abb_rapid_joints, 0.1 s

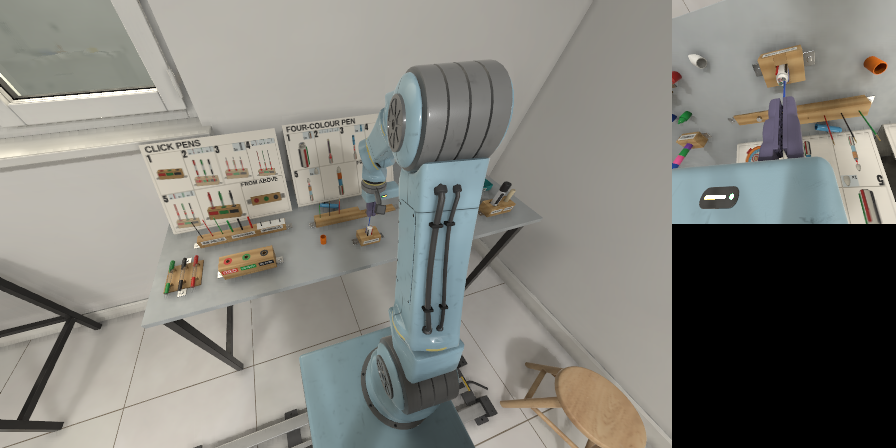R joints 2 17 -10 115 -14 61 -30, 461 -80 131, -8 -1 -100, 0 100 -1, 2. Torso joints 383. Camera 16 162 610, 65 -19 -73, -28 -96 0
MoveAbsJ [2.4,17.5,-10.1,114.7,-14.3,61.3,-30.4], vmax, fine, tool0;
g_MoveTo 1.7;
Set_torso [382.8];

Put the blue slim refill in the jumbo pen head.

MoveAbsJ [2.5,18.0,-10.1,115.2,-13.8,60.0,-30.1], vmax, fine, tool0;
g_MoveTo 0.0;
